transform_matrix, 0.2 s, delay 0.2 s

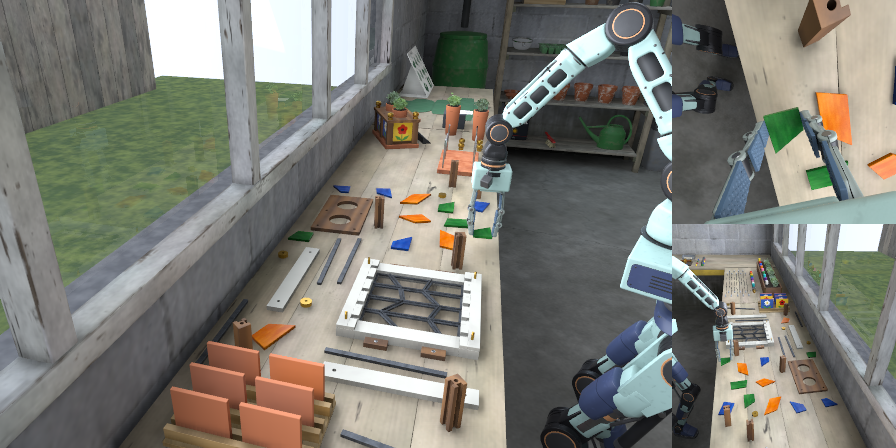R 474 23 73, 1 -1 -100, 88 47 1, 51. Base. Camera -5 1308 708, 55 -71 -43, -79 -62 1
matrix: -0.474 0.880 0.010 0.474 0.880 0.474 -0.006 0.023 -0.010 0.006 -1.000 0.073; gripper: 0.051
base: 0.000 0.000 0.000

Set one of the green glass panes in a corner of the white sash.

matrix: -0.500 0.866 0.003 0.469 0.866 0.500 -0.005 0.037 -0.005 0.000 -1.000 0.185; gripper: 0.046
